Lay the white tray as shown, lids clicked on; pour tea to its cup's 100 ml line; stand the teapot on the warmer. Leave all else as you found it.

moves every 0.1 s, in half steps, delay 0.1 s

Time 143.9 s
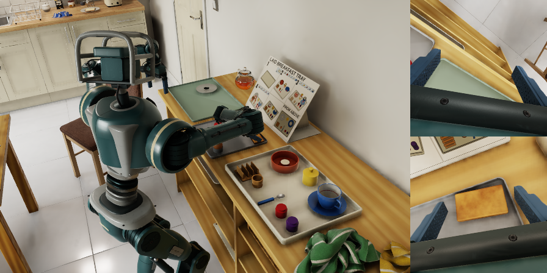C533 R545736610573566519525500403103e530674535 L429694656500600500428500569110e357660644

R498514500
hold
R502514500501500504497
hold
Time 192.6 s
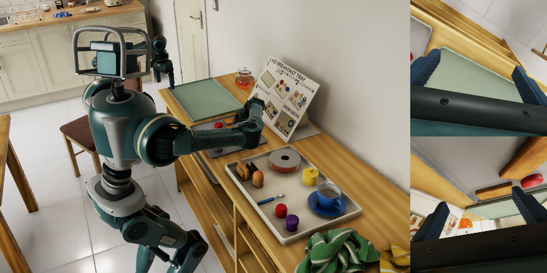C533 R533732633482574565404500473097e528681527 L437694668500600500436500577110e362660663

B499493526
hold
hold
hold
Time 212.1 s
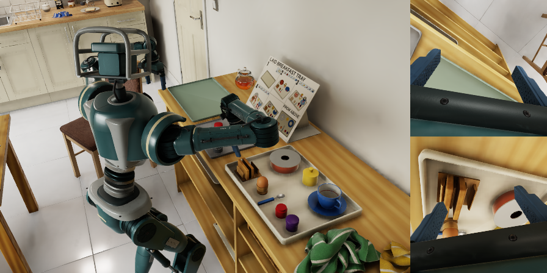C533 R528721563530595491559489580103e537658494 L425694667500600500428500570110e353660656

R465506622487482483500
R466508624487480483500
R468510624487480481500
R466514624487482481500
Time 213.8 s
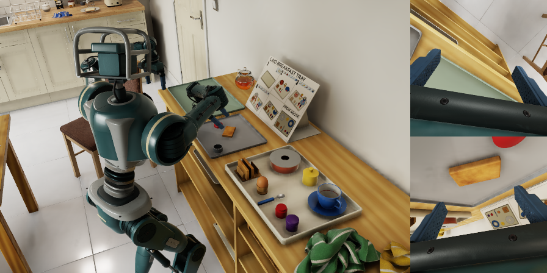C533 R510727628564574482528500596103e499665570 L425694667500600500428500570110e353660656

R518534499
R515530500
R508530500
R502532500
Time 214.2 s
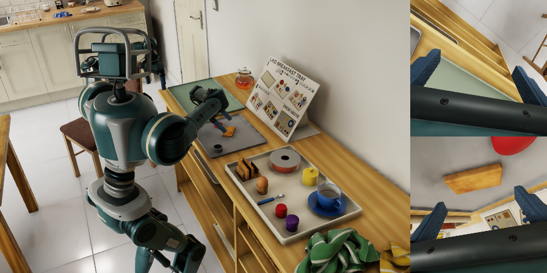C533 R514734628564574482528500596103e499668570 L425694667500600500428500570110e353660656

R500532500
R500526500
R500514500
hold
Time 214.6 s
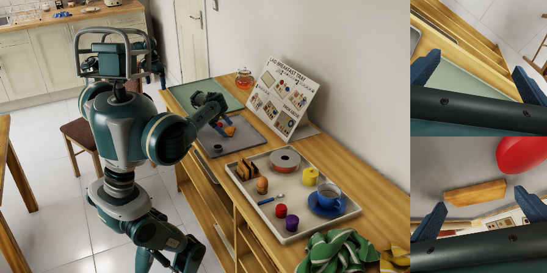C533 R514740628564574482528500596103e498672571 L425694667500600500428500570110e353660656

hold
R500500500500500500497
R500500500500500500496
R500500500500500500497
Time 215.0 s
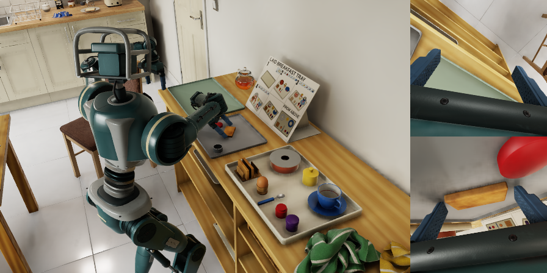C533 R514741628564574482528500596103e498673571 L425694667500600500428500570110e353660656

hold
R500500500500500500497
hold
R500500500500500500497
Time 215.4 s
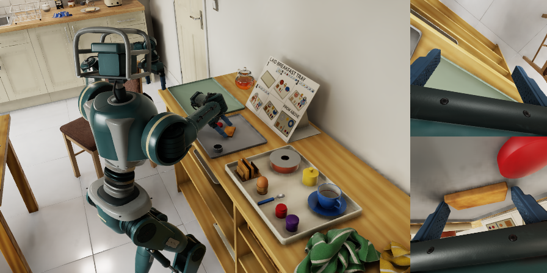C533 R514741628564574482528500596094e498673571 L425694667500600500428500570110e353660656

hold
R500500500500500500497
hold
R500500500500500500497
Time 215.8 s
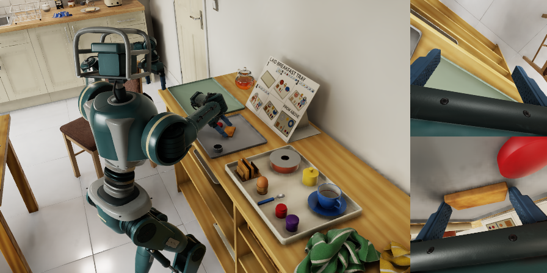C533 R514741628564574482528500596088e498673571 L425694667500600500428500570110e353660656

hold
R500500500500500500497
hold
hold
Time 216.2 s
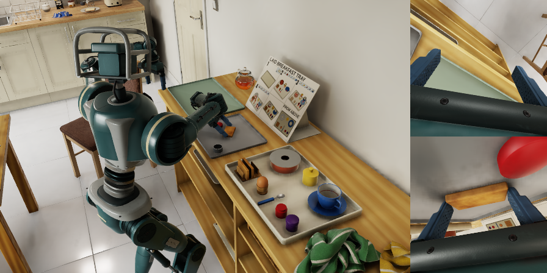C533 R514741628564574482528500596084e498673571 L425694667500600500428500570110e353660656

R500500500500500500497
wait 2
R500488500
R501476496499500502500
R508464467490498519500
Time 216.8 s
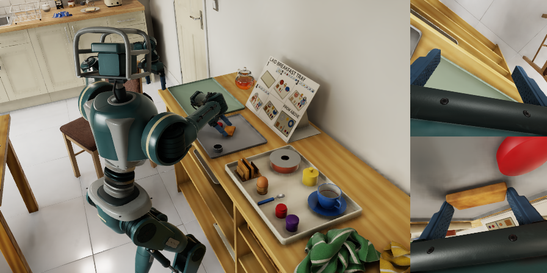C533 R514739628564574482528500596081e498672571 L425694667500600500428500570110e353660656

R517456438485494537500
R523452420483490548500
R523454412484490551500
R522458410484488551500
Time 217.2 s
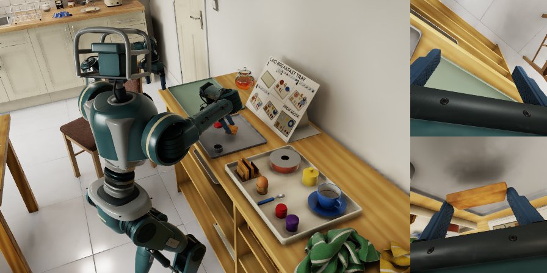C533 R517730614544587476520516597081e512664561 L425694667500600500428500570110e353660656

R522460410486488551500
R522464408489488552500
R523468405491488554500
R523472405495486555500
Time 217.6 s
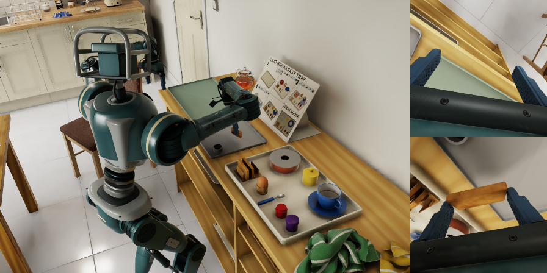C533 R522722595511595471503529596081e528661541 L425694667500600500428500570110e353660656

R524476407497486554500
R524480407499488554500
R522484408499488554500
R522488410503488553500e513508420
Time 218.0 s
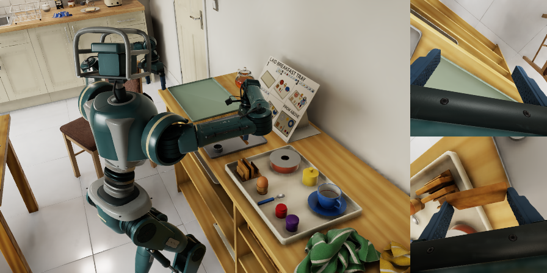C533 R526718578480593469484528595081e536663520 L425694667500600500428500570110e353660656

R523494414505488552500e507502430 Le498492499
R524498415509490551500e505512437
R523502420511492551500e500524444 Le500506500
R518502433511494543500e502514460
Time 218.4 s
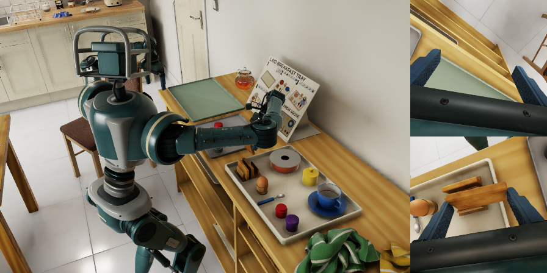C533 R531716559448580470468514594081e538666504 L425694667500600500428500570110e353659656

R512506451508494531500e500508477
R508502475504496517500e502500491
Re500498500
R500500500
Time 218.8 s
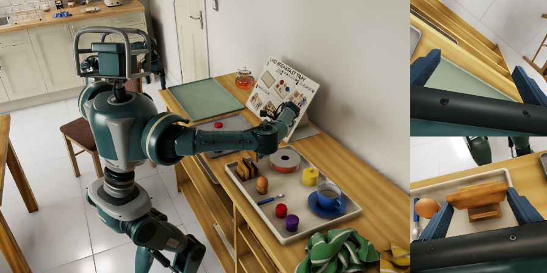C533 R534717548431567473463499593081e538668498 L425694667500600500428500570110e353660656

hold
R500506500
R500526500
R502550500
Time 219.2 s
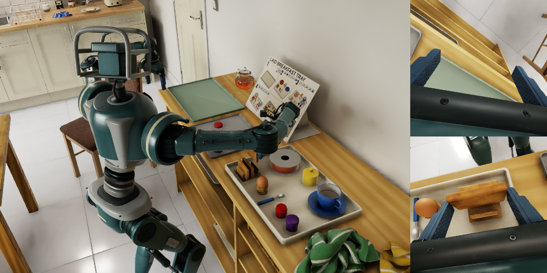C533 R534717548431567472462499593081e538668498 L425694667500600500428500570110e353659656

R502566500
R502568500
R500554500
R502536500500500498500
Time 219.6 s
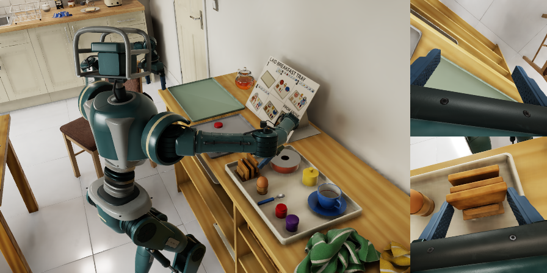C533 R535729548431567472462500593081e538673500 L425694667500600500428500570110e353659656

R500518500
hold
R500500500
hold
R500500500500500500518
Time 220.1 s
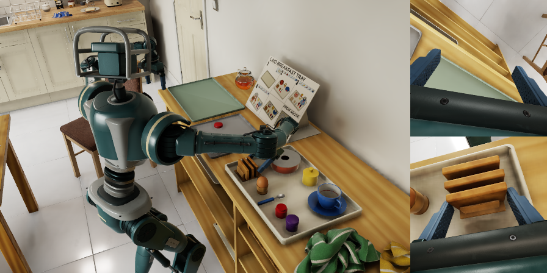C533 R535734548431567472462500593081e538675501 L425694667500600500428500570110e353659656

hold
hold
hold
hold
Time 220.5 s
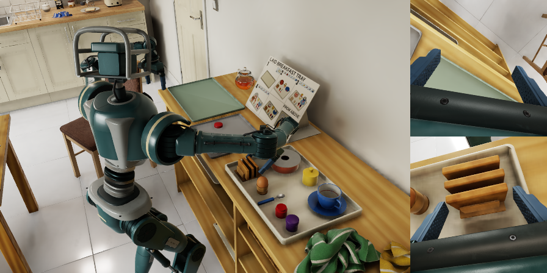C533 R535734548431567472462500593099e538675501 L425694667500600500428500570110e353659656

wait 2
R500486500
R500470500
R500456500
R498446509501500498497e500470494
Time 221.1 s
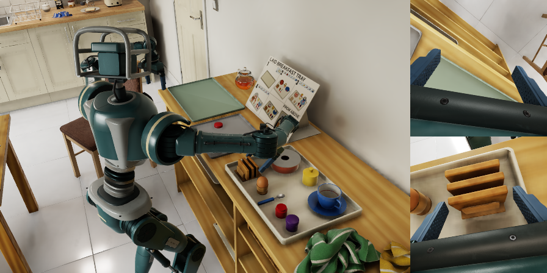C533 R535731548431567472462500593099e538674500 L425694667500600500428500570110e353659656

R487446545506500484500
R473452587511500468496
R461466613512500466500
R457478622513500472497
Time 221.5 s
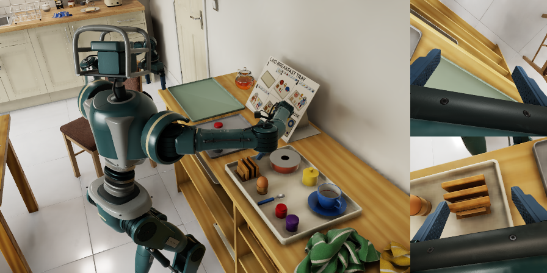C533 R532721557440576475462501593095e538667502 L425694667500600500428500570110e353659656

R455488625511500477500e490478589
R455494625509500477497
R455498625509500479500
R455500625512500481497
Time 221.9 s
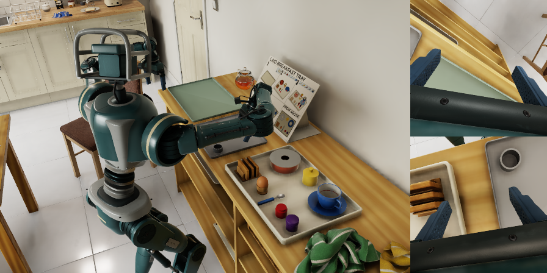C533 R523718584456588481462501593089e536663520 L425694667500600500428500570110e353661656

R457508624509502479500
R457512624509502479497
R455516625511500479500
R457522624511500477497e423496602
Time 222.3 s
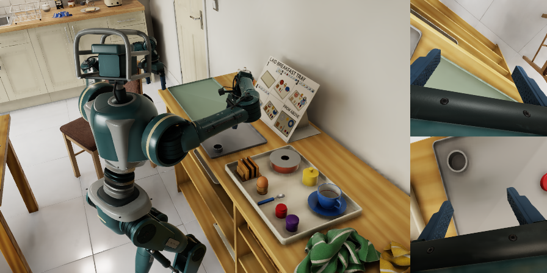C533 R514718607468594486463501593083e527662543 L425694667500600500428500570110e353660656

R461532621512500472500e411502603
R463540615513500470497
R473546589512500472500
R487542561511500477497
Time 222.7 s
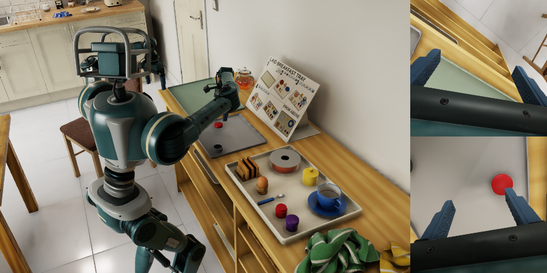C533 R504724636488599495463501593077e508663564 L425694667500600500428500570110e353659656

R497530530507500486500
R502512510504500493497
hold
R502500500500500500497
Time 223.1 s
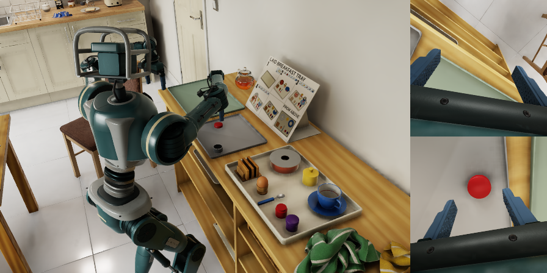C533 R502730644500600500463500593071e499666570 L425694667500600500428500570110e353659656

hold
R500502498500500500497
hold
R500500500500500500497
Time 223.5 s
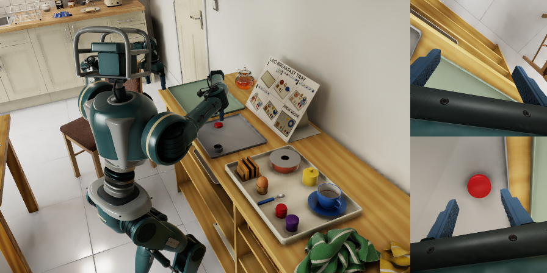C533 R502730644500600500463500593065e500666570 L425694667500600500428500570110e353659656

hold
hold
R500524502
R499546504
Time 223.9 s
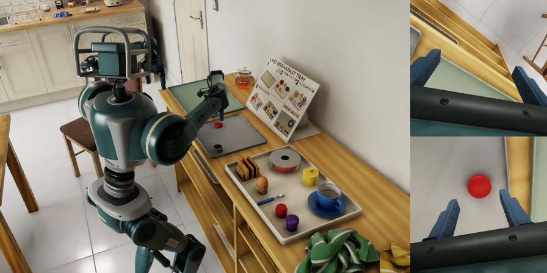C533 R502730644500600500463500593062e500666570 L425694667500600500428500570110e353659656

R499552504
R499540502
R500530502
R500524500
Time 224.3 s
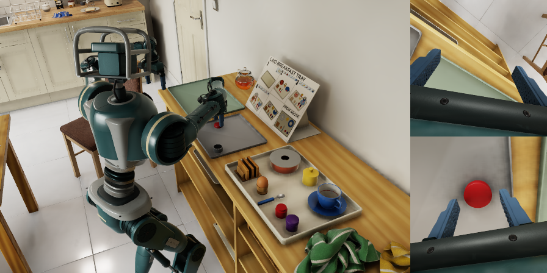C533 R502740645500600500463500593062e497672571 L425694667500600500428500570110e353659656

R500514500
hold
hold
R500500500500500500460
